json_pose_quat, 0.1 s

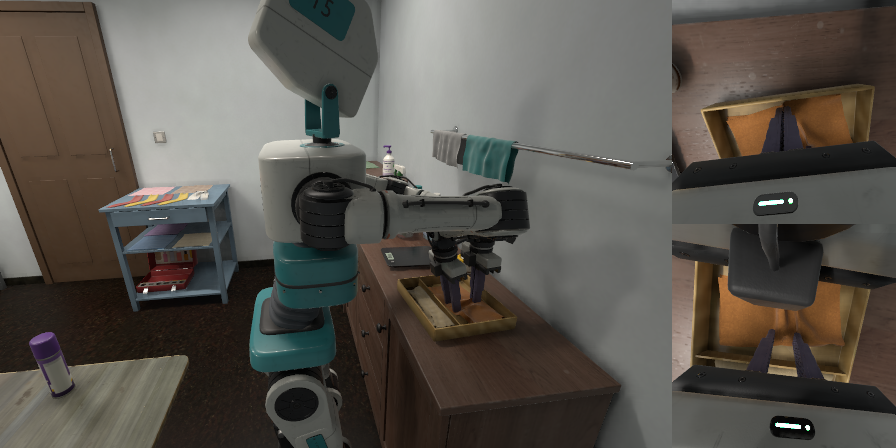R 455 33 21, 24 1 -97, 5 -100 0, 34. L 542 53 20, 4 0 -100, 5 -100 0, 3. Base. Camera -10 -725 588, 14 93 -35, 99 -15 -2
{"right": {"position": [0.455, 0.033, 0.021], "rotation": [0.001, -0.992, -0.023, -0.121], "gripper": 0.034}, "left": {"position": [0.542, 0.053, 0.020], "rotation": [0.000, 0.999, 0.026, 0.020], "gripper": 0.003}, "base": [0.000, 0.000, 0.000]}

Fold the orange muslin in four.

{"right": {"position": [0.455, 0.033, 0.019], "rotation": [0.000, -0.992, -0.023, -0.121], "gripper": 0.024}, "left": {"position": [0.541, 0.054, 0.017], "rotation": [-0.001, 0.999, 0.026, 0.019], "gripper": 0.000}}
